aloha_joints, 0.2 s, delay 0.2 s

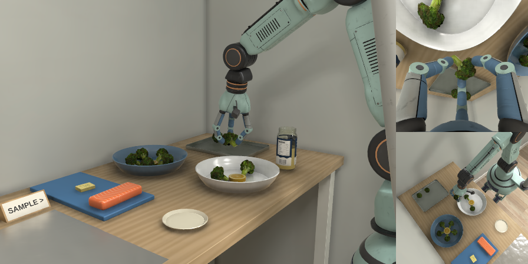R joints 3 3 110 -7 45 -4, 443 -49 948, 19 -11 -98, 98 11 18, 39, tips 0 -26 147, 25 14 147, -24 14 147. Torso joints 155. Base. Camera -208 927 1238, 61 -76 -23, -78 -62 -1
[0.054, 0.047, 1.923, -0.130, 0.784, -0.069, 0.28, 0.000, -0.026, 0.147, 0.025, 0.014, 0.147, -0.024, 0.014, 0.147, 0.155, 0.000, 0.000, 0.000]

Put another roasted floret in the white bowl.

[-0.193, 0.110, 1.869, -0.283, 1.010, 0.586, 0.17, 0.000, -0.023, 0.146, 0.020, 0.011, 0.145, -0.019, 0.010, 0.145, 0.155, 0.000, 0.000, 0.000]
